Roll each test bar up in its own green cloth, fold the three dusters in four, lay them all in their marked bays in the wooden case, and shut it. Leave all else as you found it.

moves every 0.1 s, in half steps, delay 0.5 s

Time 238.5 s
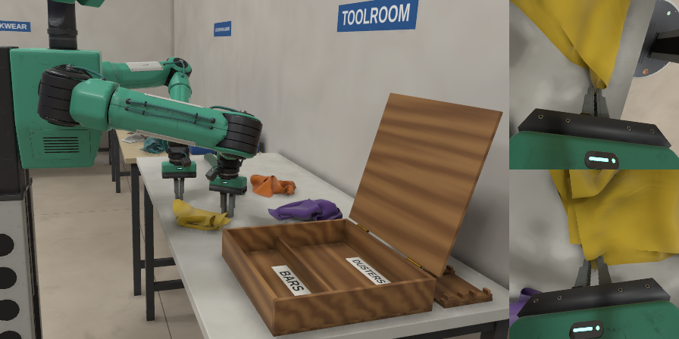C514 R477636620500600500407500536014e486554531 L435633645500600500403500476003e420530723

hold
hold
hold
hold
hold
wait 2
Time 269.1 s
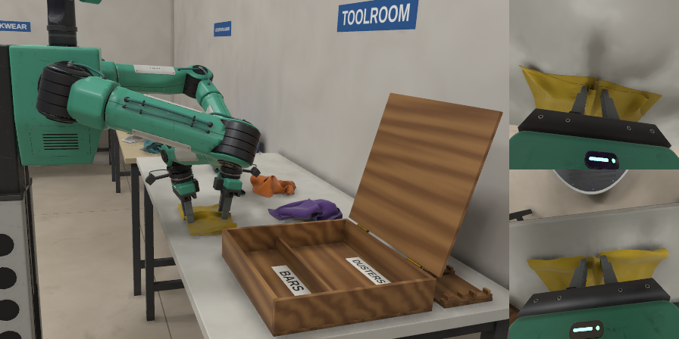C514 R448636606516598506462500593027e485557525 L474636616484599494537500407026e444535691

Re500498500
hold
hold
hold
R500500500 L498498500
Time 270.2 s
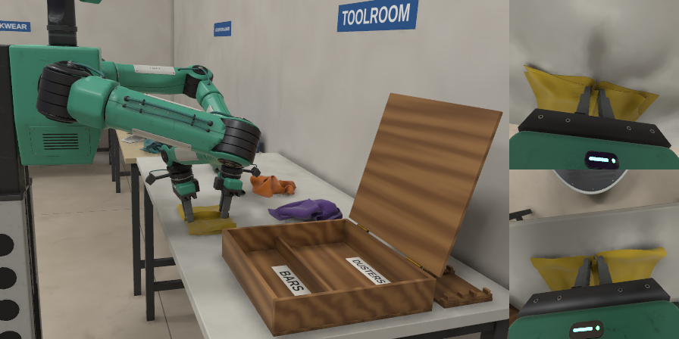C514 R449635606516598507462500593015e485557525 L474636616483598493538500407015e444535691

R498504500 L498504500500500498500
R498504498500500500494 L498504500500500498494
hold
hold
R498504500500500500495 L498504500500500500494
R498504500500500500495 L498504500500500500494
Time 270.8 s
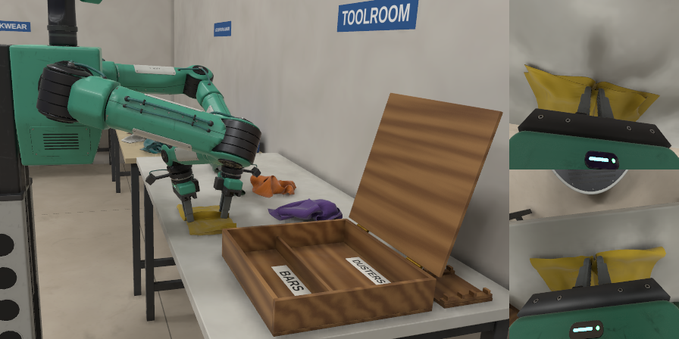C514 R448635606516598507462500593013e485557525 L474636616483598493538500407013e444535691

hold
hold
hold
hold
R500502498 L498502500
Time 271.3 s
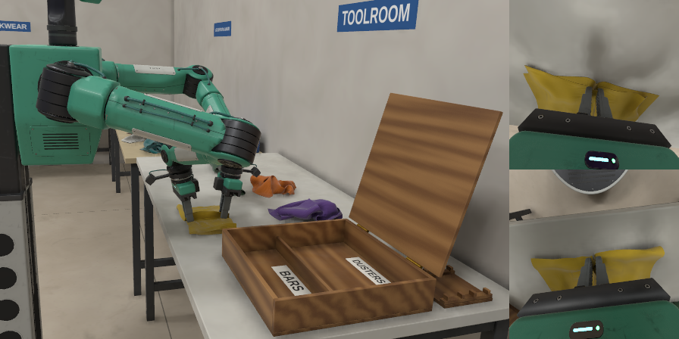C514 R448635606517598507462500592007e485557525 L474636616484599493537500407010e444535691

L498500500
R498498498 L498498500
R498496498 L498496500
R498494500 L498492500
R498490500 L498490500
R498484500 L498484500
R498478500 L498478500
R498472500 L498472500
R498468500 L498468500
R498466498 L498464500
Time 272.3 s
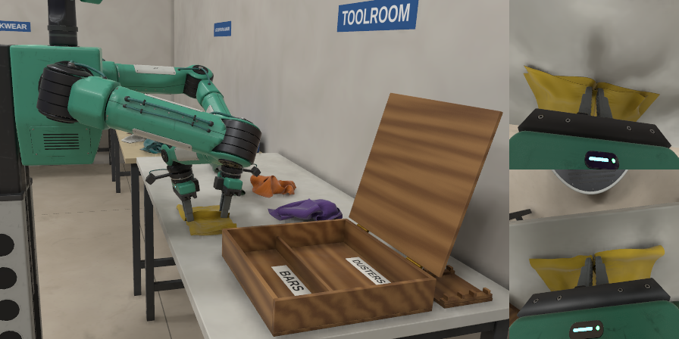C514 R449635606516598507462500593007e485556525 L474635616484598493537500407010e444535691

R498466498e504476500 L496466498
R498470500e504478500 L498470498
R498478502e502486502 L498478500
R498488500 L498488500
hold
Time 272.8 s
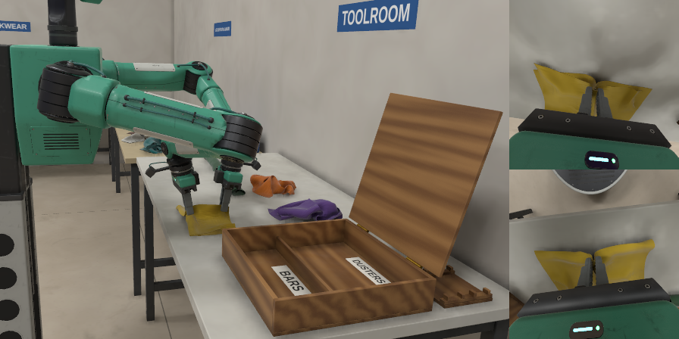C514 R449629606516598507462500593007e486553524 L474629616484599493537500407010e443531692

L498498500
hold
hold
R498496498 L498496500
R498484498 L498484498
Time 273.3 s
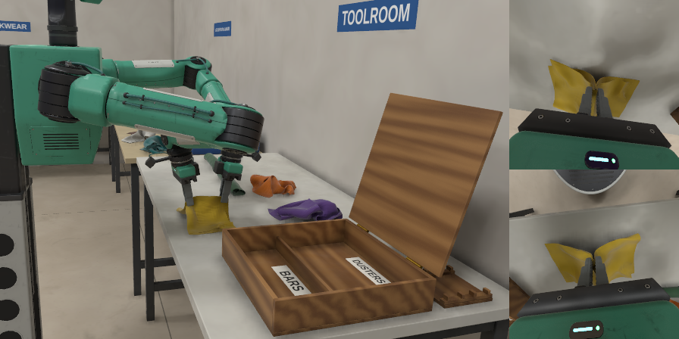C514 R449622606516598507462500592007e486549524 L474623616484598493538500407010e442527694

R498470498 L498470498500498500500
R500460496 L498458496
R500454496500498500500 L498454496
R500452496 L497452494
R500452496e503466492 L499452494500498500500
R499454492 L499454492
R499454490 L499454490500502500500
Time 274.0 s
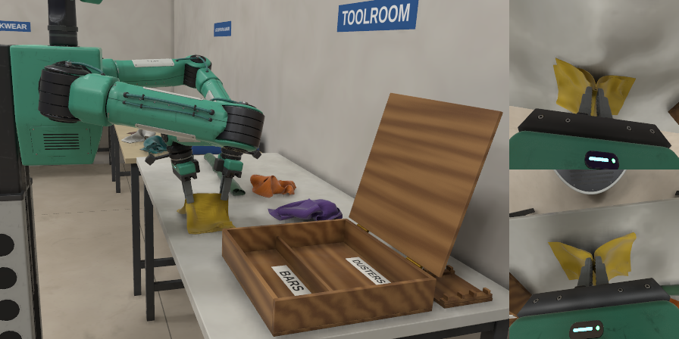C514 R449619605516598507462500592007e487547524 L474620616484598493538500408010e442525694

R499456488500502500500 L499454486
R499458488 L499458484502502500500
R499464490500502500500 L499464488502502500500
R497472492500502500500 L499472490500502500500
R498484496 L500484496
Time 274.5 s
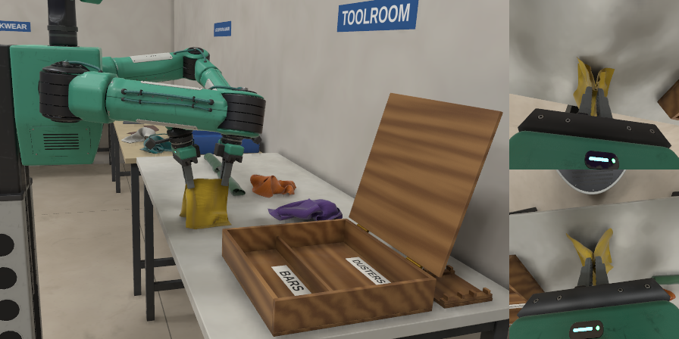C514 R449607604516598507461500592007e487539522 L474608615484598493539499408010e441519695

hold
hold
hold
hold
hold
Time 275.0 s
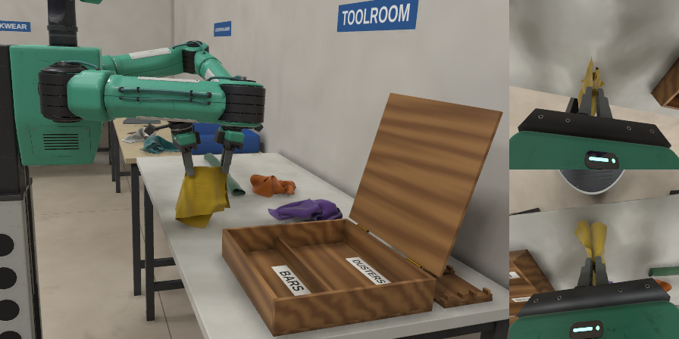C514 R449597601516598507463500593007e487533518 L475598611484599494537500407010e441514693

hold
hold
hold
hold
hold
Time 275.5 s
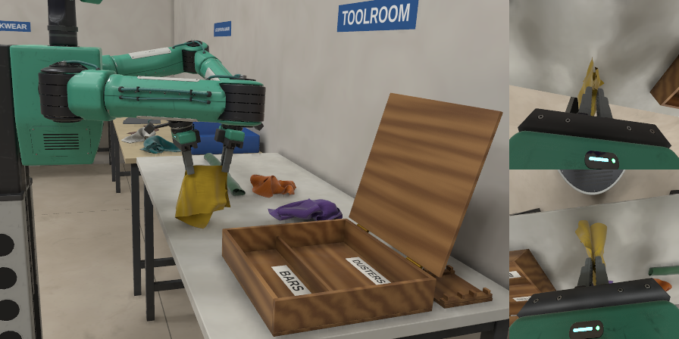C514 R449597601516598507463500593007e487533518 L475597611484598493537500407010e441513693

hold
hold
hold
hold
hold
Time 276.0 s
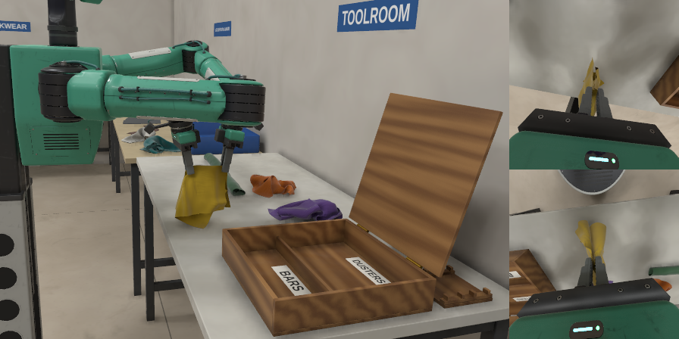C514 R449597601516598507463500593007e487533518 L475597611484598493537500407010e441513693

hold
L496506498497500506500
L496514498495500512500
L496520500493500517500
L496520498492500519500
L496518498493500517500
L496516498495500514510e507524491
L496510498497500510500
L496504498
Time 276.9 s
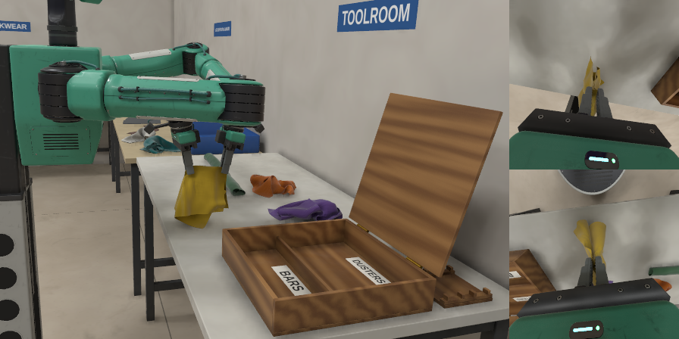C514 R449597601516598507463500593007e487533518 L475599611480598492537500407010e441516693

L496502500498500502500
L496502500498500502511
L496504500498500504500
L496504498498500504509
hold
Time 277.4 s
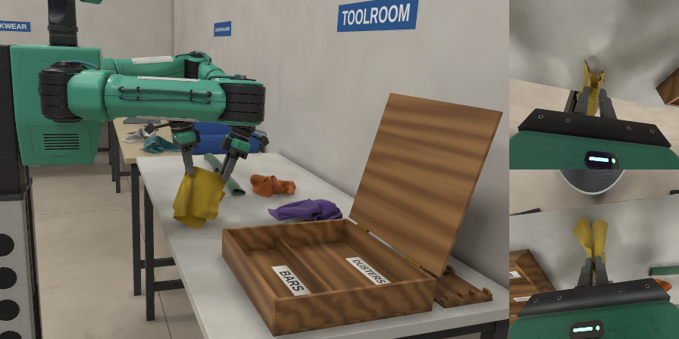C514 R449597601516598507463500593007e487533518 L474604611466593486537500407020e443523692

L498500500498500502500
hold
hold
hold
hold
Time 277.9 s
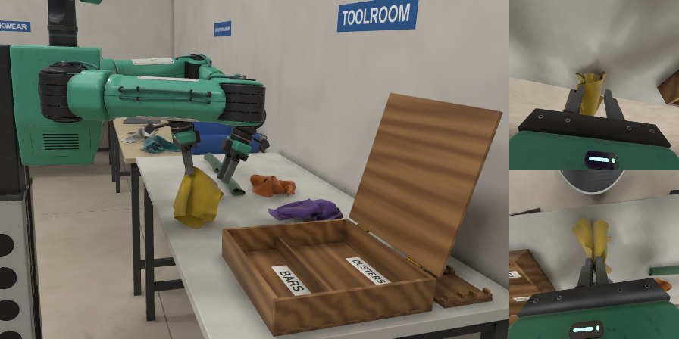C514 R449597601516598507463500593007e487533518 L474605611463592485537500407040e443525692

hold
hold
L498500500
hold
hold
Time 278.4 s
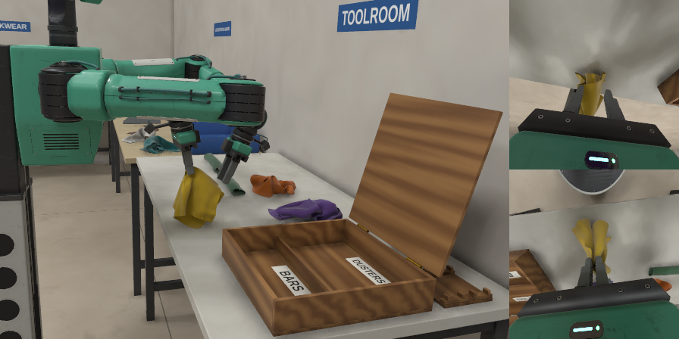C514 R449597601516598507463500593007e487533518 L474605611462591484537500407040e443526692

hold
hold
hold
hold
hold
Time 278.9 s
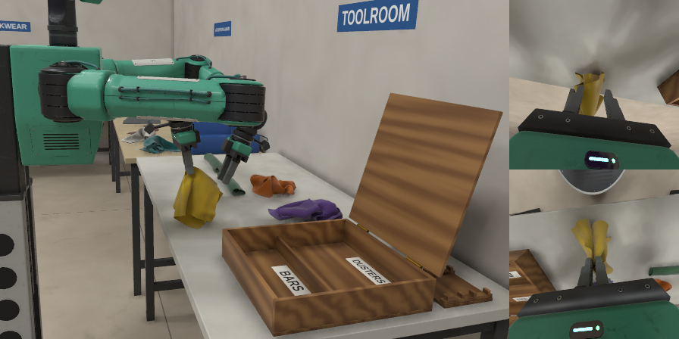C514 R449597601516598507463500593007e487533518 L474605611462591484537500407040e443526692

L494498503498498504511
L493500507497496508522
L491502511495494510500
L489502511495494512511
L489504511493492513500
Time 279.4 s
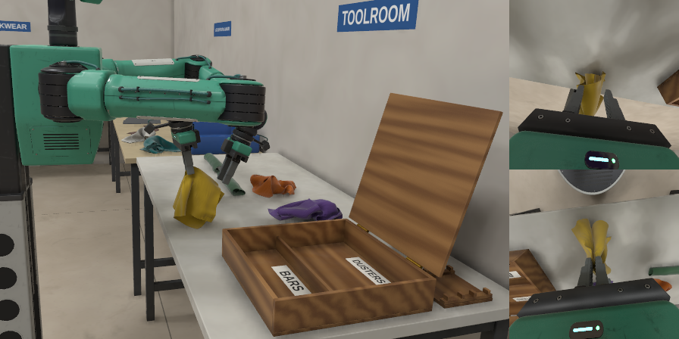C514 R449597601516598507463500593007e487533518 L474605611462591484537500407040e443526692

L491504511493492513511
L491504507493492515500
L488506503495494514500
L488510497495494512500
L483516493493494511500
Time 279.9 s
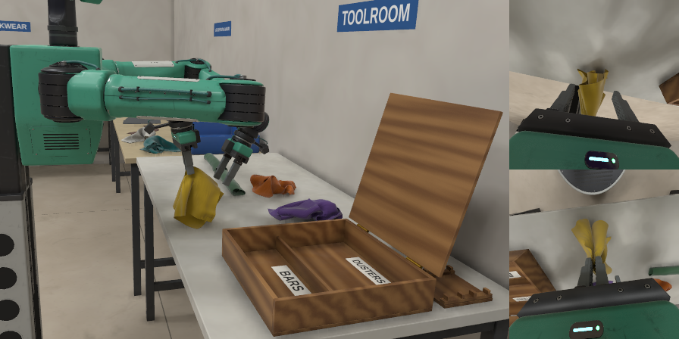C514 R449597601516598507463500593007e487533518 L472606613455587479541500409073e442529694

L477522488493494511500
L473528484495494510500
L470530483495494510500
L472530482495496509500
L475526486495496507500
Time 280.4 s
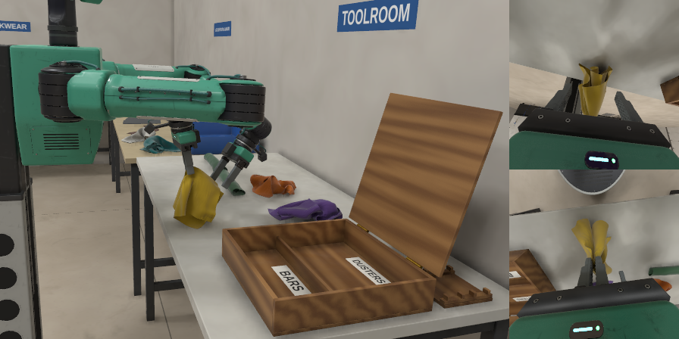C514 R449597601516598507463500593007e487533518 L470608613446579471547500412084e441534696

L479518490496498504500
L490508495498498502500
L496502496
hold
hold
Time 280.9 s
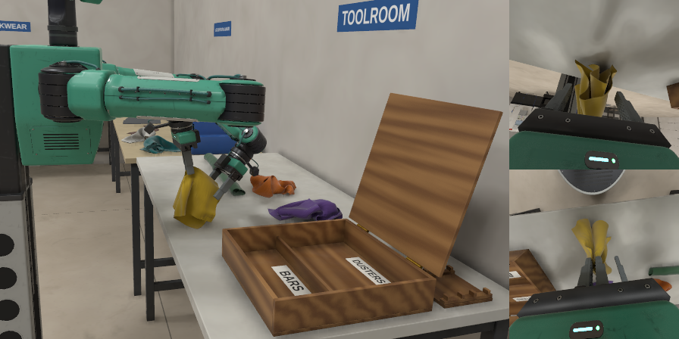C514 R449597601516598507463500593007e487533518 L463616609441572464552500414084e440543697

L496500498500500500495
L494504499500500500491
L490508497
L490508495500500500495
L491506495
L494504497
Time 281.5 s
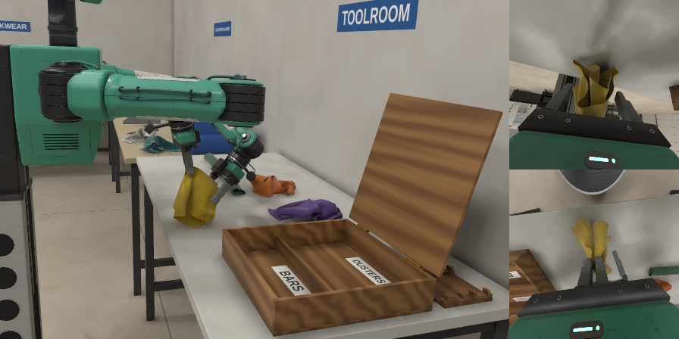C514 R449597601516598507463500593007e487533518 L461618608440571463553500415084e440545697

hold
hold
L498498500500500500492
hold
L498498500500500500490
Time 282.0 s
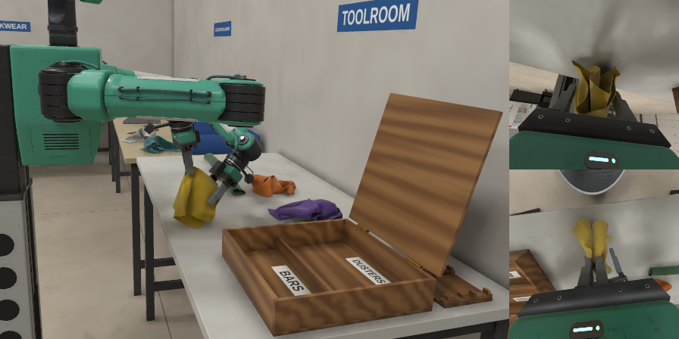C514 R449597601516598507463500593007e487533518 L459620607440571463553500415070e440547697

L498498500500500500490
hold
hold
L498498500500500500493
hold
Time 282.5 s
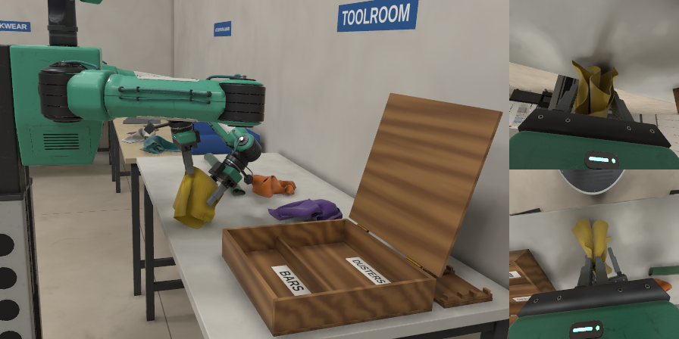C514 R449597601516598507463500593007e487533518 L459621607440571463553500415062e440547697

hold
hold
L498498498500500498493
hold
L498498500
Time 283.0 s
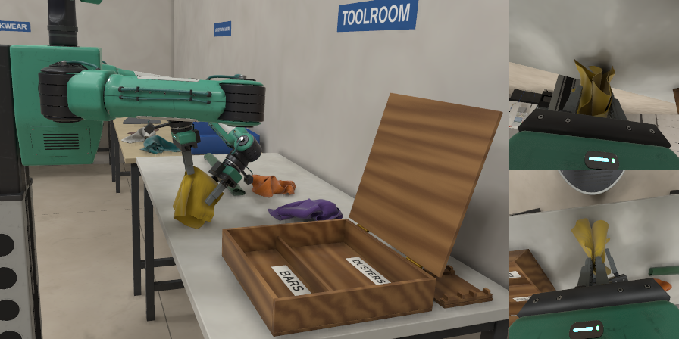C514 R449597601516598507463500593007e487533518 L459621607440570463553500415045e440547697

hold
L498500500500500500491
hold
hold
hold
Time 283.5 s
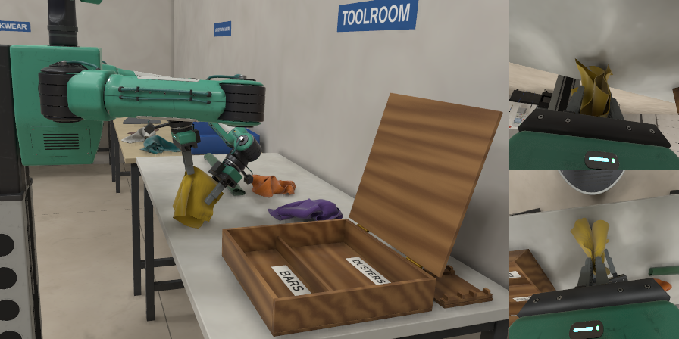C514 R449597601516598507463500593007e487533518 L459620607440571463553500415038e440547697

L498498500500500500493
hold
hold
hold
L496498500500500500492
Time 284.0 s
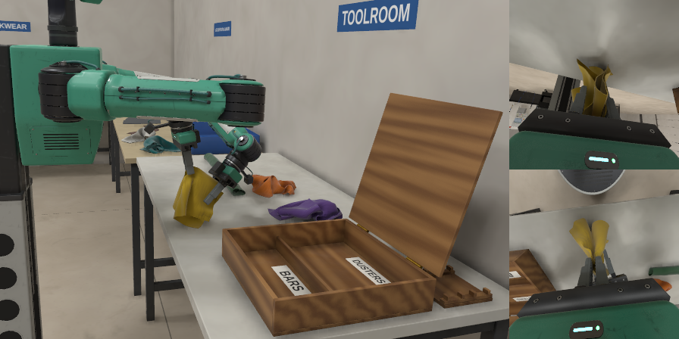C514 R449597601516598507463500593007e487533518 L459621607440571463553500415029e440547697

hold
L498498500
L498498500500500500494
hold
L498498498500500500495
L498498498500500500495
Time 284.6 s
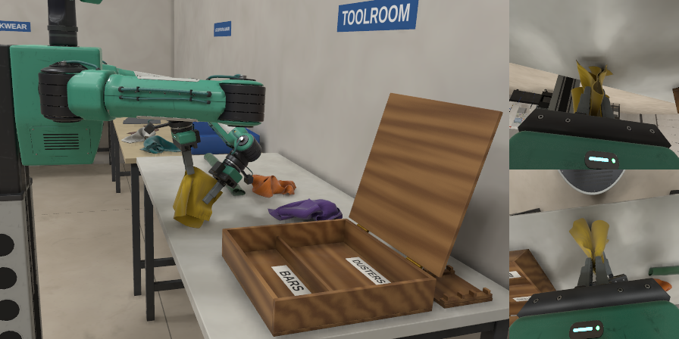C514 R449597601516598507463500593007e487533518 L459621607440571463553500415014e440547697

hold
hold
L504494504503502494500
L513490507507504489500
L519484508509504485500
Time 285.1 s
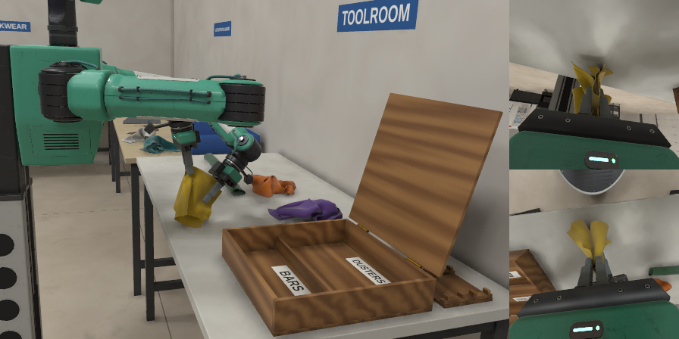C514 R449597601516598507463500593007e487533518 L459620607440571462553500415009e440547697

L521484510511504483500
L521480510510506481500
L519480510510506481500
L519478508510506481500
L519476506511506483500
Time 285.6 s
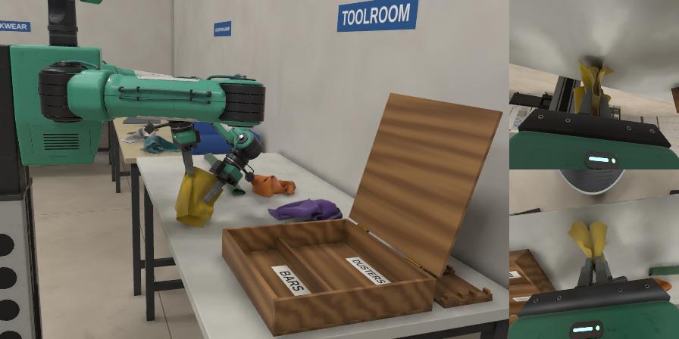C514 R449597601516598507463500593007e487533518 L461620608442574465552500414009e440545697

L516476505511506483500
L516474503508506481500
L514472503508506481500
L512470503509506483500
L512470501509506483500
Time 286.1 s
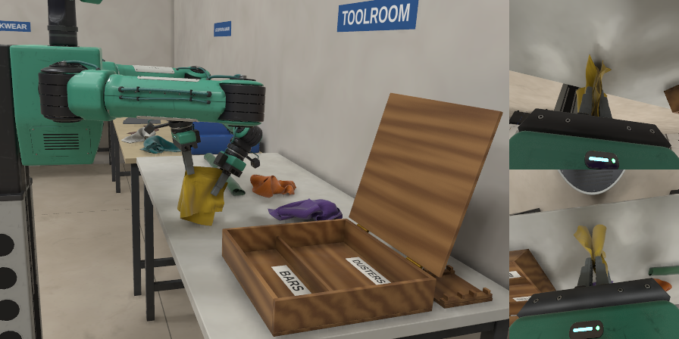C514 R449597601516598507463500593007e487533518 L466615610454585475547500412009e441535696

L510466501507506483500e499460492
L510464501507504483500
L508464499507504485500
L508470499505504490500
L506474499503504492500
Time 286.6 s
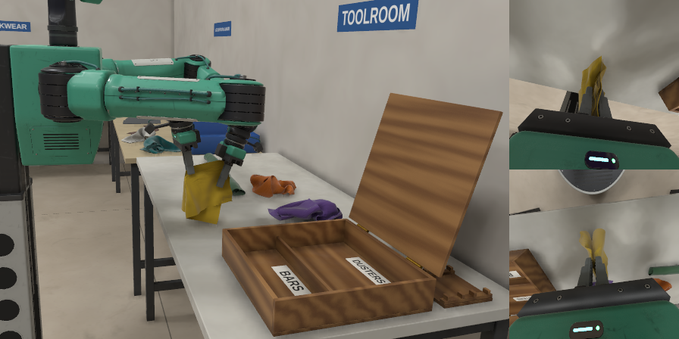C514 R450597601517598507463500593007e487533518 L471608611468594485542500409009e442525694

hold
L504490502
hold
L502492502
hold
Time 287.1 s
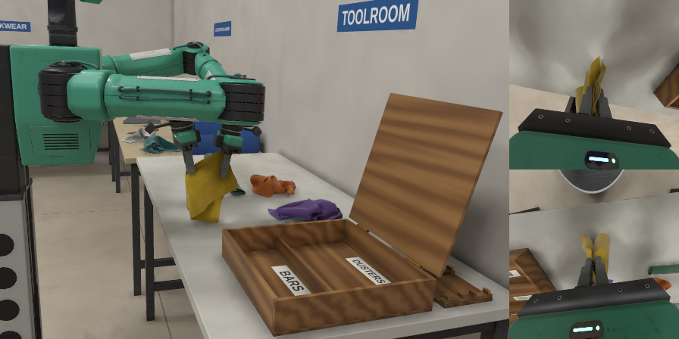C514 R450596601517598507463500593007e487533518 L473601611482598493537500407009e441514692

hold
hold
hold
hold
hold
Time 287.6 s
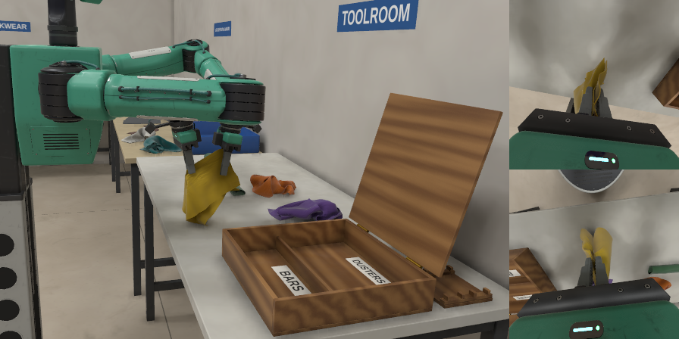C514 R450596601517598507463500593007e487533518 L474599611485599494536500407009e441513691

R490504505 L499494508
R489502513 L495494516
R488502519 L492494523
R486502523 L490494525
R488500523 L490496525
R490500523e502498526 L490496523
